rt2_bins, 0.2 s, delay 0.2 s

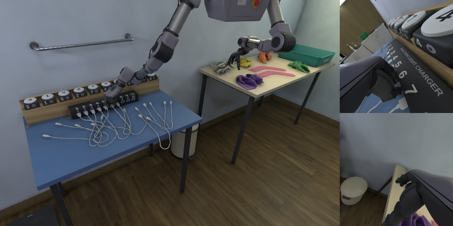R 188 -250 204, 0 0 -100, 100 0 0, 96, tips 15 -12 123, 26 105 124, 5 106 125, -16 106 122, -40 102 103. L 196 664 39, -2 4 -100, 22 -97 -4, 11, tips 13 -34 124, 22 -59 126, 5 -60 125, -12 -43 55, -28 -40 50. Base. Camera -955 790 695, 77 -36 -54, -40 -92 4

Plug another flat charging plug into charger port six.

0 128 128 128 128 128 128 0 128 128 128 128 128 128 128 128 128 128 128 128 128 128 128 126 128 130 128 128 128 219 128 128 128 128 127 128 128 128 128 128 128 128 128 128 128 128 128 128
